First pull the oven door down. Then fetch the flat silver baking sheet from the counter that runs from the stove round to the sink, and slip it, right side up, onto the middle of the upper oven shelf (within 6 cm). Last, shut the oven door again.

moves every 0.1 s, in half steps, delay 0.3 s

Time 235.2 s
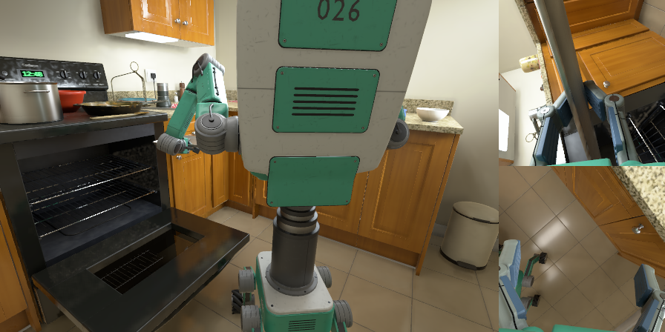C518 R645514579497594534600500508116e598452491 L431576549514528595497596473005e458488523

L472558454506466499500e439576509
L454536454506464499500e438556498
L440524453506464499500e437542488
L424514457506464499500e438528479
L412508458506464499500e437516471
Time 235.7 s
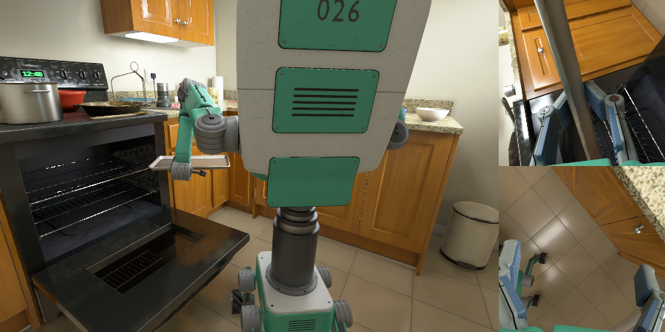C518 R645514579497594534600500509116e598453491 L429599540487528595504596473005e441510528

L406500462506464501500e441502467
L402498465506462503500e445496465
L401498469506462503500e451490466
L399500473506462503500e459492470
L398502479504464504500e474494478
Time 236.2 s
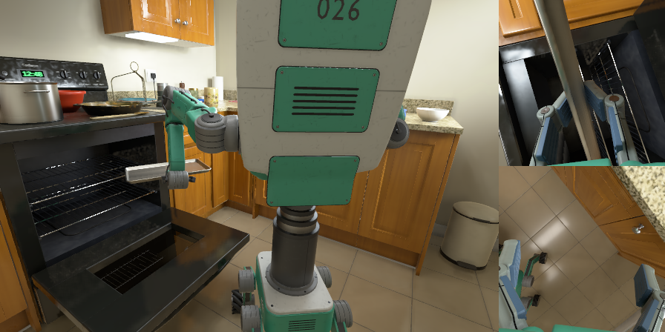C518 R645514579497594534600500509116e598452491 L408605529456528585515596476005e425515521

L394502487504466504500e478490482
L392502502504470504500e478494480
L391504516504476504500e478500482
L394506531504484504500e481510486
L399508543502490504500e483516489
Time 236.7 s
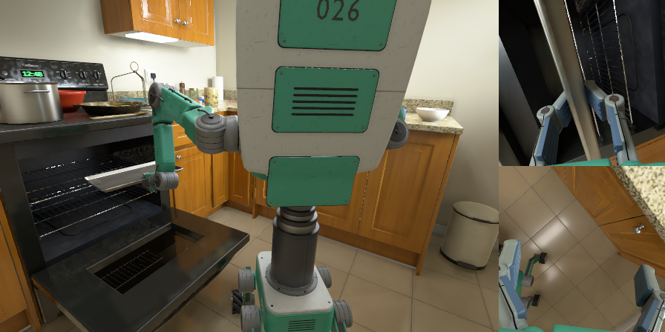C518 R645514579497594534600500508116e599452491 L380607522429527565521596483005e416512513

L404508553e486528495
L409508556e486534497
L415508558e486542499
L422508553e486548499
L434508548e488546499
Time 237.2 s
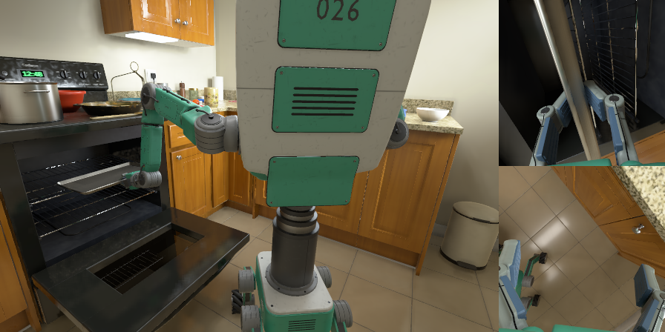C518 R645514579497594534600500509116e599452491 L352612531420528553524596487005e411513509

L444508543502502504500e490544499
L453508536502502502500e492544501
L460508530502502500500e492542499
L476512522500502496500e496532500
L489516513493500495530e496518496
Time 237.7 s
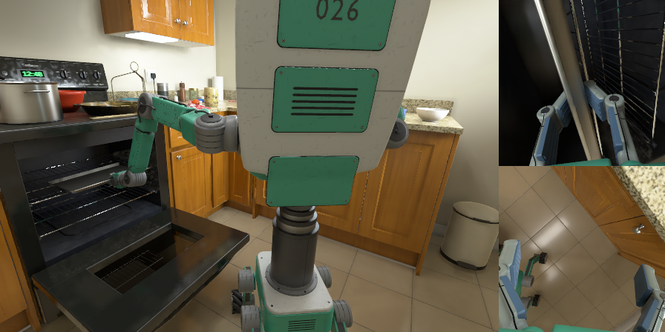C518 R645514579497594534600500509116e599452491 L332617544420528553524596486005e407522508

Le496512498
L502500500
hold
hold
hold
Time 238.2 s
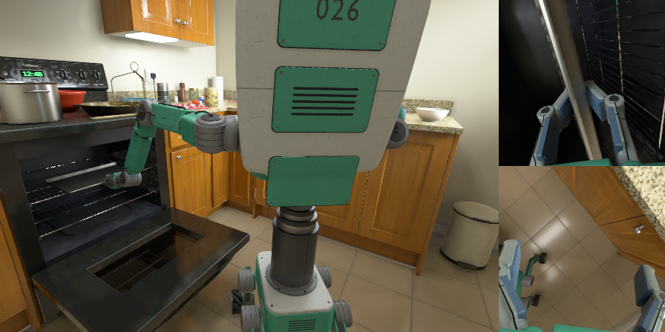C518 R645514579497594534600500509116e599452491 L325621549420531552526595483005e406529508

hold
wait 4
L500496500
hold
hold
L502496498
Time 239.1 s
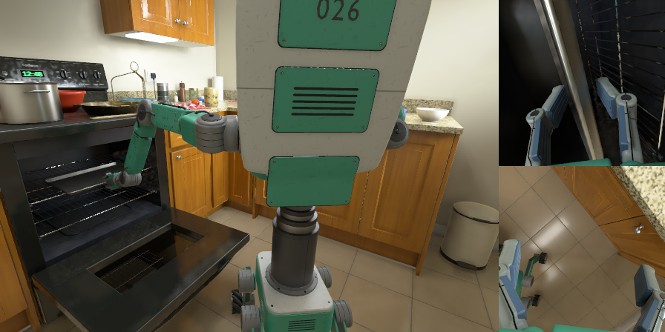C518 R645514579497594534600500508116e599452491 L325621549421531552526595483036e406528508

hold
L511492491
L530484477
L545478466
L547476464
L536480473500502500464
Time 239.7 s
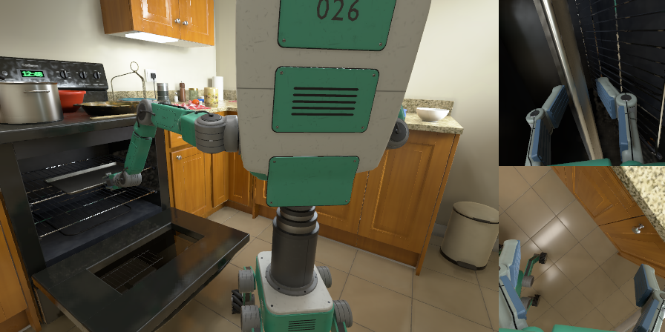C518 R645514579497594534600500508116e599452491 L326621548421531552526595483036e406528508

L523484484
L509488493
L504490498
L494492505
L481494512
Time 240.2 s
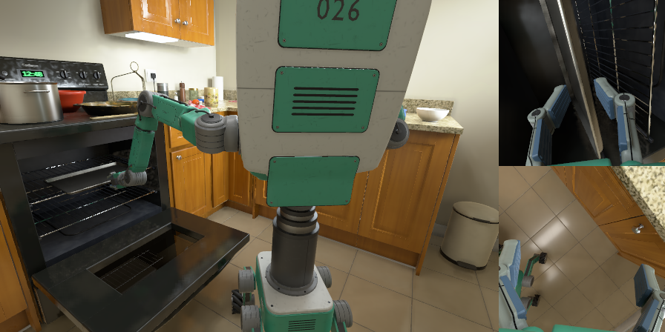C518 R645514579497594534600500508116e599452491 L335617541421531553526595483023e408520508

L470496519
L466496521e492520497
L462496525e491520495
L453494532e490528495
L445494537e492534497
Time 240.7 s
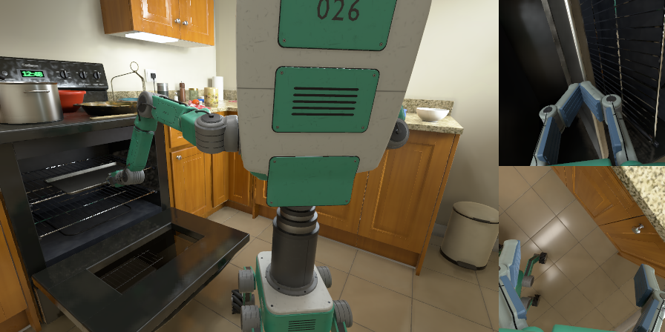C518 R645514579497594534600500509116e599452491 L331616544421531553526595483000e407521508

L443494537e490540495
L445496537
L445500535
L445502535
L443502535
